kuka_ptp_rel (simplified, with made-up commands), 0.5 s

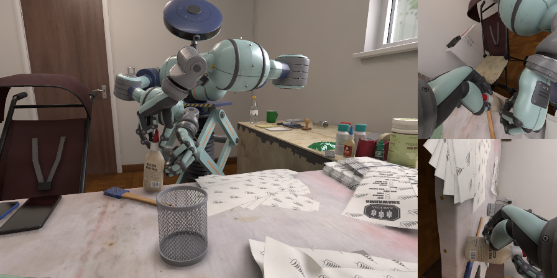R joints 83 -18 -111 76 -163 67 -144, 550 256 53, 79 -26 -56, 34 94 5, 0, tips 16 47 119, 22 55 123, 6 59 122, -10 43 56. L joints 85 55 -83 89 114 -66 -50, 562 241 130, 2 0 -100, -20 98 0, 16, tips 7 -32 123, 24 -59 124, 6 -67 125, -10 -43 56. Torso joints 280. Camera 1001 667 260, -83 -51 -20, -52 85 -1

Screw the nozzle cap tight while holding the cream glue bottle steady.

R: PTP_REL {A1 0.04, A2 -0.07, A3 0.01, A4 0.15, A5 0.00, A6 0.22, A7 0.02}
R: GRIP(2.4)
R: SET_thumb({thumb_x -2.0, thumb_y -18.3, thumb_z 8.1})
R: SET_index({index_x 1.7, index_y 8.9, index_z 3.7})
R: SET_middle({middle_x 0.9, middle_y 9.3, middle_z 5.1})
R: SET_ring({ring_x 0.0, ring_y 1.0, ring_z -1.9})
L: PTP_REL {A1 -0.03, A2 0.14, A3 0.03, A4 0.17, A5 0.00, A6 0.07, A7 -0.01}
L: GRIP(1.0)
L: SET_thumb({thumb_x 3.5, thumb_y -1.5, thumb_z -0.7})
